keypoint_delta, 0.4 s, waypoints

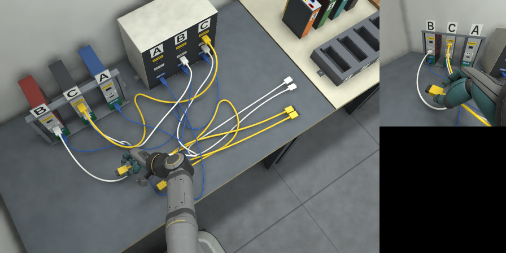R -193 1025 288, -57 77 -29, -44 0 90, 6, tips 12 27 104, 13 54 105, 5 38 53. Base. Camera 1127, 0 92 38, 100 0 0

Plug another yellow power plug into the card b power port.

R437442510487500520496500510t503526488i505472487m500500500 B500500500
